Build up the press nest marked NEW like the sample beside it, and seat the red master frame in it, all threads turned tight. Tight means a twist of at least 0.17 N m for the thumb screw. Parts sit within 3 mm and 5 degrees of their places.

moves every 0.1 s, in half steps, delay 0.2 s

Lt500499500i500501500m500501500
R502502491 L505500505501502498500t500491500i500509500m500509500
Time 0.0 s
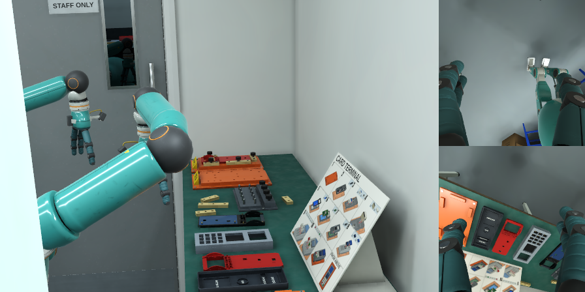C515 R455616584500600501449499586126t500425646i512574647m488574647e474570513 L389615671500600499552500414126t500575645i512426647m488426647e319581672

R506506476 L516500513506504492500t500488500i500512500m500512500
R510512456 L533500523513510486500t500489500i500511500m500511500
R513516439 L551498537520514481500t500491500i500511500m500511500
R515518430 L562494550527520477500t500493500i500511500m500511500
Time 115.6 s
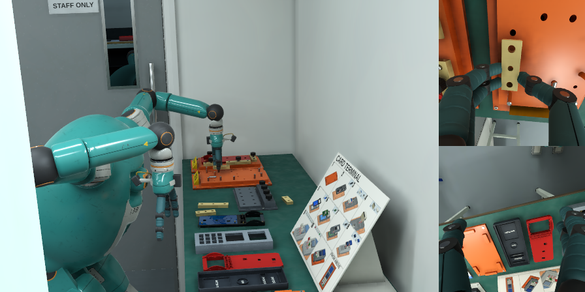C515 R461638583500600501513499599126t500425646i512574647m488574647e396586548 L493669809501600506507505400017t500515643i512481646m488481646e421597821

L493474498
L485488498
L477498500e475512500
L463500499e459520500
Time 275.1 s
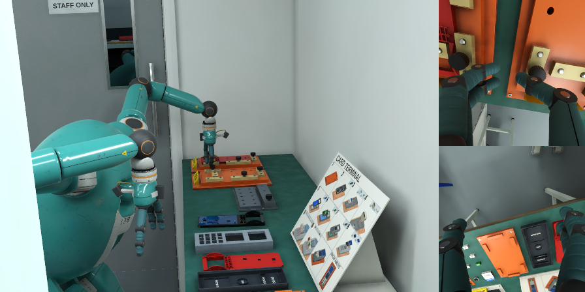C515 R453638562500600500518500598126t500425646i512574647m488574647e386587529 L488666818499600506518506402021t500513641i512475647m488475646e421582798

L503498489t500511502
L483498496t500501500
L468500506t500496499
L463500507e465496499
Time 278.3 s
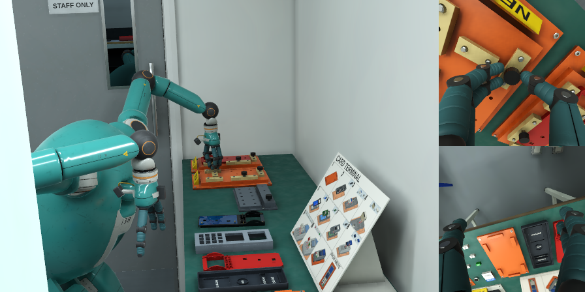C515 R453638562500600500518500598126t500425646i512574647m488574647e386587529 L487667810500600500444500583020t500520646i512483647m488482647e423574794

Li500506500m500506500
Lt500498499i500501499m500502499
Lt500487495i500508496m500508496
Lt500477490i500515493m500515493
Lt500471485i500521490m500522490
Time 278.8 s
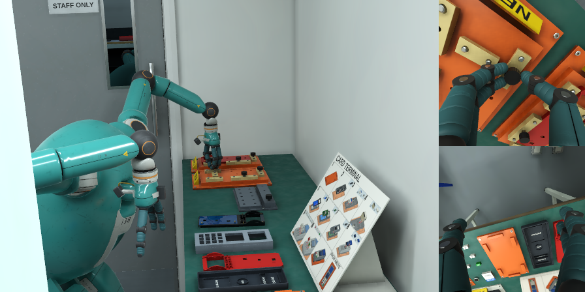C515 R453638562500600500518500598126t500425646i512574647m488574647e386587529 L487667810500600500444500583017t500521646i512487647m488486647e423574794

L500498500500508500500
L500498500500546500500t500473486m500522490
L500498500500586500500t500479490i500515493m500518492e493512506
L500498498500606500500t500481492i500513495m500515494
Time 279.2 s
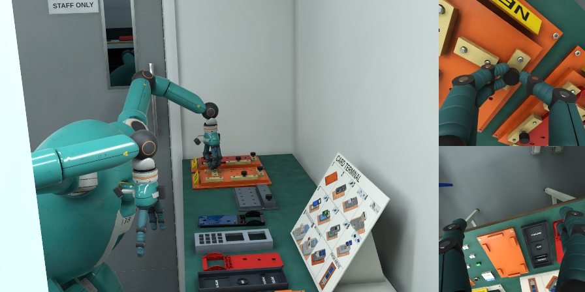C515 R453638562500600500518500598126t500425646i512574647m488574647e386587529 L487667810500600500446500584013t500517645i512488646m488486646e423574794

L501498498500608500500
L501498498500610500500t500478490i500515493m500518492
L501498498500608500500t500475488i500517492m500520491e493510506
L500498498500592500500t500473486i500519491m500521490
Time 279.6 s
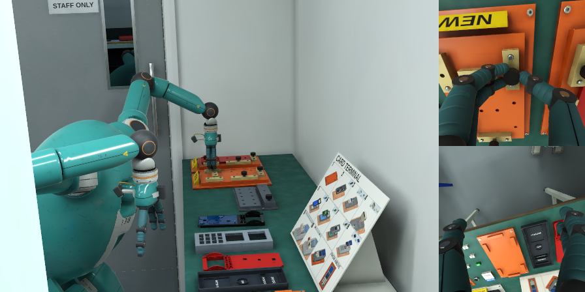C515 R453638562500600500518500598126t500425646i512574647m488574647e386587529 L487667810500600500513500599014t500518645i512488646m488486646e422576795

L500498498500576500500
L499496496502568500500
L499496496500566500500m500521490
L499496496500564500500e495508503
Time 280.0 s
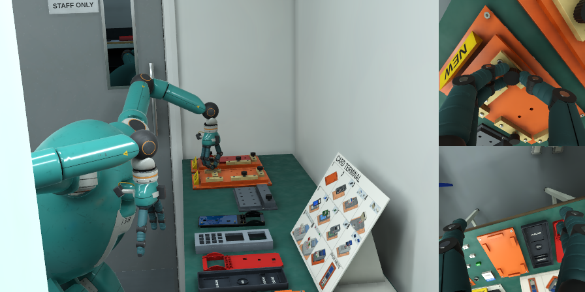C515 R453638562500600500518500598126t500425646i512574647m488574647e386587529 L487667810500600500574500568013t500518645i512488646m488487646e421578796

L499496496500566500500
L499496496500566500500
L499496496500566500500
L499496496500564500500
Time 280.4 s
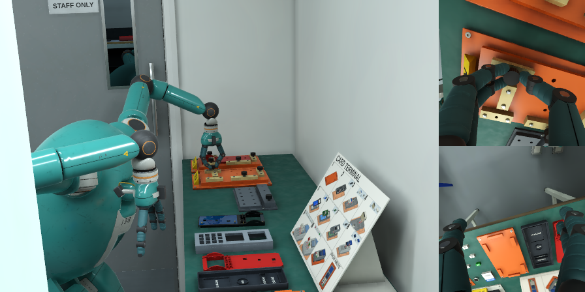C515 R453638562500600500518500598126t500425646i512574647m488574647e386587529 L487667810500600500598500519013t500518645i512488646m488487646e420579796

L499496496500564500500
L497496497500566500500e493508504
L497496497500566500500
L498496499500566500500
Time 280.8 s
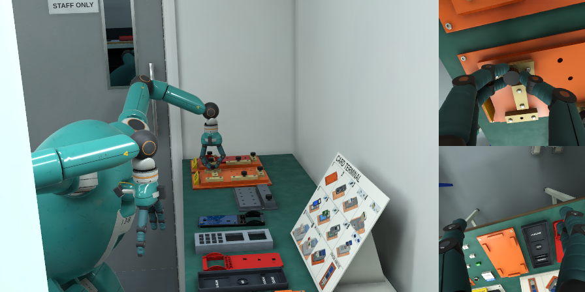C515 R453638562500600500518500598126t500425646i512574647m488574647e386587529 L487667810500600500597500477013t500518645i512488646m488487646e420579796

L498496499500564500500
L498496499500548500500
L498496499500532500500
L498496499500524500500
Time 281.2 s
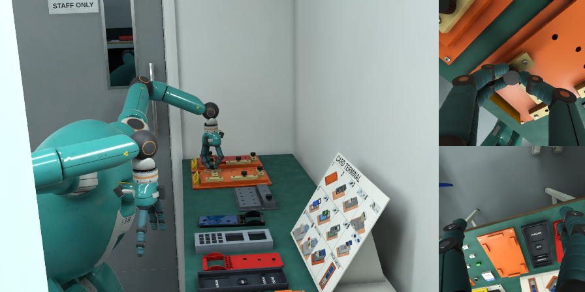C515 R453638562500600500518500598126t500425646i512574647m488574647e386587529 L487667810500600500576500435013t500517645i512488646m488487646e419580797

L498496499500522500500
L500500500500492500500
hold
hold
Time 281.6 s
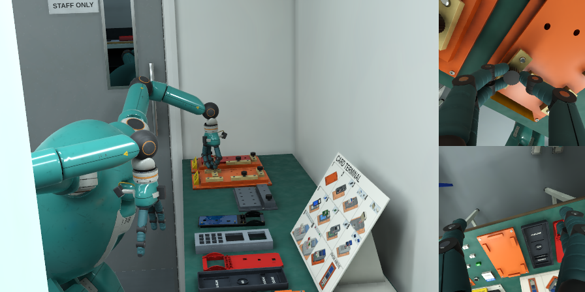C515 R453638562500600500518500598126t500425646i512574647m488574647e386587529 L487667810500600500561500421013t500517645i512488646m488487646e419580797

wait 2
Lt500486494i500510496m500511496
L500498500t500501500i500501500m500501500
Lt500501500i500499500m500499500
Lt500502500i500497500m500497500
Lt500503500i500496500m500496500
Lt500506500i500491500m500492500
Li500490500m500491500
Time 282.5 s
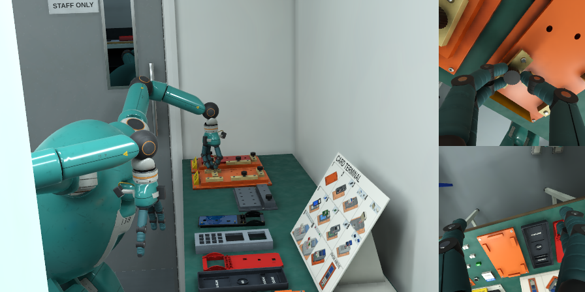C515 R453638562500600500518500598126t500425646i512574647m488574647e386587529 L487667810500600500567500426017t500520645i512486646m488485647e420580797

Lt500502500i500494500m500494500
Lm500498500
hold
hold
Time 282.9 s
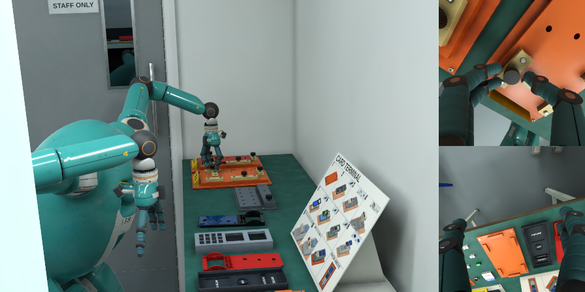C515 R453638562500600500518500598126t500425646i512574647m488574647e386587529 L487667810500600500567500426031t500525645i512477646m488477647e420580797

L500498500
L500490500
L500476500
L507470488500496500500
L518476466500492500500
L531486443500488500500t500502500i500498500m500498500
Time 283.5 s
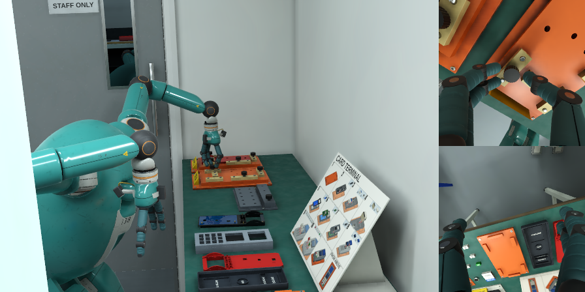C515 R453638562500600500518500598126t500425646i512574647m488574647e386587529 L487664810500600500567500426030t500525645i512477646m488477647e419579796

L542496423500482500500
L550500411500480500500
L552500406500480500500
L552500406498478500500
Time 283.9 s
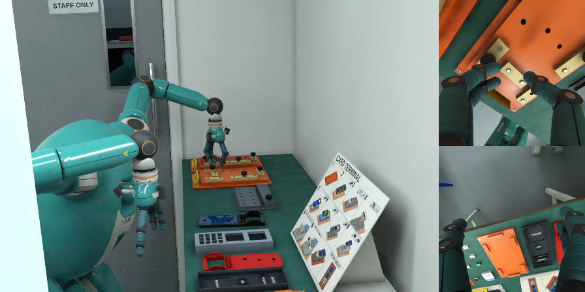C515 R453638562500600500518500598126t500425646i512574647m488574647e386587529 L493661799500600501573500432033t500526645i512476647m488476647e422580797

L552500406498478500500
L551502407500478500500
L552500406500478498500
L552500406498478499500
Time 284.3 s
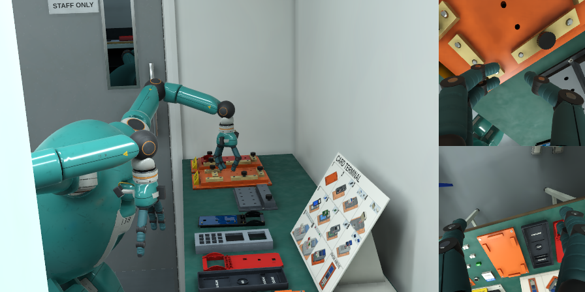C515 R453638562500600500518500598126t500425646i512574647m488574647e386587529 L505661779500600500583500444034t500526645i512475647m488475647e435584797

L553500408498478500500
L553500408500478500500e583530471
L552500406500478500500
L552500406500478498500
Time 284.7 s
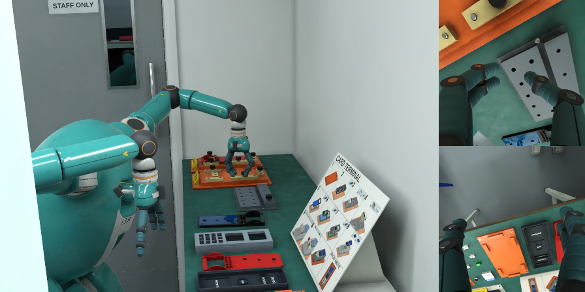C515 R453638562500600500518500598126t500425646i512574647m488574647e386587529 L516661758500600500591500458034t500526645i512475647m488475647e452591794

L551502407498478500500
L549500409498478500500
L550500411500480500500
L544502421500482498500
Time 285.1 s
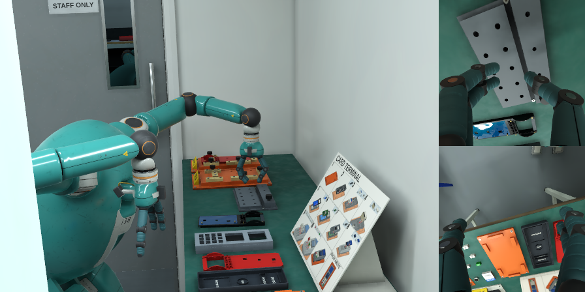C515 R453638562500600500518500598126t500425646i512574647m488574647e386587529 L527661738500600500597500474034t500526645i512475647m488475647e470597784

L535502435500486498500
L524508457500490500500
L513516478500494500500
L506516492
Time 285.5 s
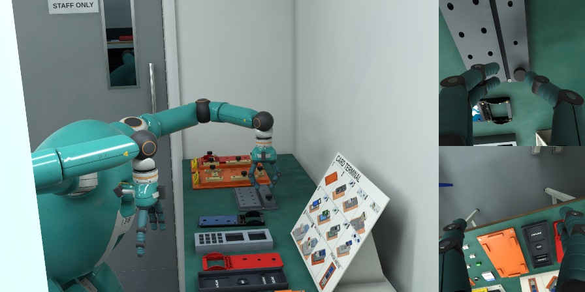C515 R453638562500600500518500598126t500425646i512574647m488574647e386587529 L537662720500600500599500488034t500526645i512475647m488475647e484602770

L501508498
hold
hold
hold
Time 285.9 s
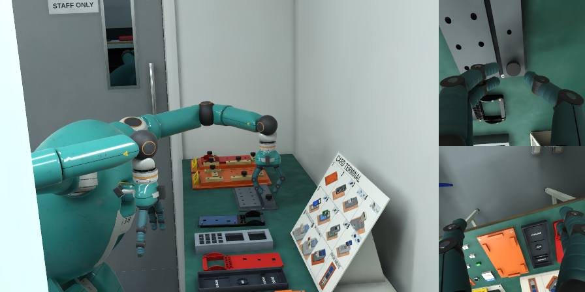C515 R453638562500600500518500598126t500425646i512574647m488574647e386587529 L539664718500600500599500490034t500526645i512475647m488475647e485603769

L502512501e500500500
L505524503e500504500
L504526501e500506500
L502522500
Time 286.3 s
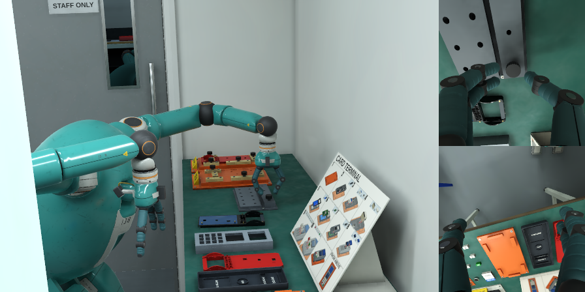C515 R453638562500600500518500598126t500425646i512574647m488574647e386587529 L539667718500600500599500490034t500526645i512475647m488475647e485604769

L500514500
hold
hold
hold
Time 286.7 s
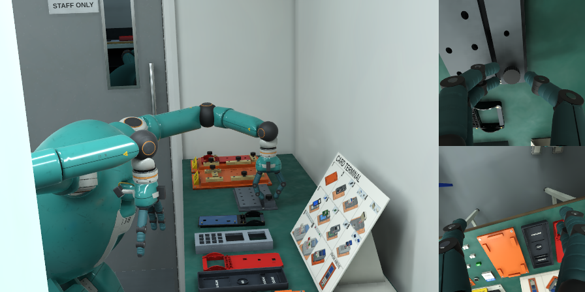C515 R453638562500600500518500598126t500425646i512574647m488574647e386587529 L539670718500600500599500490034t500526645i512475647m488475647e486605769

Lt500496500i500505500m500505500
hold
Lt500496500i500505500m500505500
Lt500496500i500505500m500505500
Lt500496500i500505500m500505500
Lt500496500i500505500m500505500
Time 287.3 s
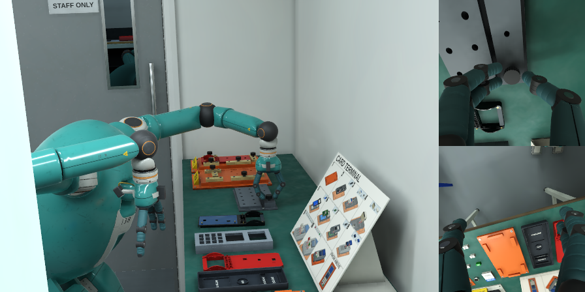C515 R453638562500600500518500598126t500425646i512574647m488574647e386587529 L539670718500600500599500490026t500522645i512480647m488480647e485605769

Lt500496500i500505500m500505500
Lt500496500i500505500m500505500
Lt500501500i500500499m500506500
Lt500497499i500503499m500503499
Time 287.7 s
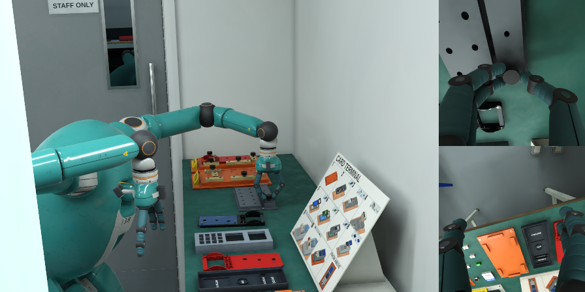C515 R453638562500600500518500598126t500425646i512574647m488574647e386587529 L539670718500600500599500490018t500519645i512484647m488484647e485605769

Lt500493497i500506497m500505497
Lt500489496i500507498m500505497
L500492500t500491497i500505498m500504498
L500476500m500505498
